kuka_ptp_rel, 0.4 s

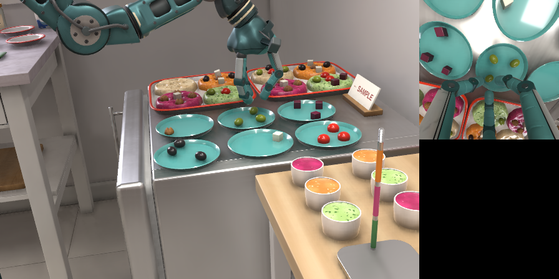R joints -28 31 78 -18 -72 -153, 558 221 903, 0 0 -100, -100 -1 0, 25, tips 0 -20 152, 18 11 153, -18 10 152. Torso joints 727. Base. Camera 601 -752 1235, -14 90 -41, 99 11 -8

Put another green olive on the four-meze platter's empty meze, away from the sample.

PTP_REL {A1 0.00, A2 -0.58, A3 -2.38, A4 0.05, A5 2.94, A6 0.42}
GRIP(24.5)
